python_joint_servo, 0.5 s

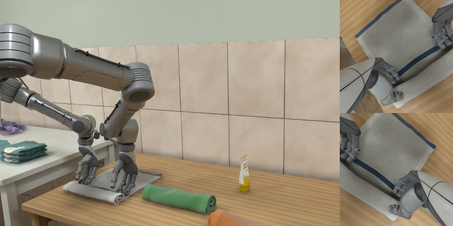R joints 70 30 -102 77 89 -57 63, 575 -105 40, -70 2 -71, 71 -1 -70, 32, tips 15 26 134, 25 75 135, 6 74 135, -11 74 131. L joints 65 27 -93 75 83 -64 61, 578 84 40, -71 1 -71, -71 2 71, 32, tips 15 -27 134, 25 -75 135, 6 -74 135, -12 -73 131. Torso joints 861. Base. Camera -472 -1025 592, 83 52 -19, 53 -85 -5
right.servo_j([1.221, 0.515, -1.781, 1.352, 1.550, -1.003, 1.107])
right.gripper.move(0.032)
right.move_thumb(0.015, 0.026, 0.134)
right.move_index(0.025, 0.075, 0.135)
right.move_middle(0.006, 0.074, 0.135)
right.move_ring(-0.011, 0.074, 0.131)
left.servo_j([1.142, 0.471, -1.626, 1.302, 1.450, -1.125, 1.061])
left.gripper.move(0.032)
left.move_thumb(0.015, -0.027, 0.134)
left.move_index(0.025, -0.075, 0.135)
left.move_middle(0.006, -0.074, 0.135)
left.move_ring(-0.012, -0.073, 0.131)
torso.move(0.861)
base.move(0.000, 0.000, 0.000)

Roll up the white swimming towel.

right.servo_j([1.248, 0.530, -1.784, 1.376, 1.505, -0.990, 1.146])
right.gripper.move(0.029)
right.move_thumb(0.015, 0.028, 0.134)
right.move_index(0.025, 0.073, 0.135)
right.move_middle(0.006, 0.073, 0.135)
right.move_ring(-0.011, 0.074, 0.132)
left.servo_j([1.176, 0.491, -1.644, 1.329, 1.426, -1.095, 1.093])
left.gripper.move(0.029)
left.move_index(0.025, -0.073, 0.135)
left.move_middle(0.007, -0.074, 0.135)
left.move_ring(-0.012, -0.074, 0.131)
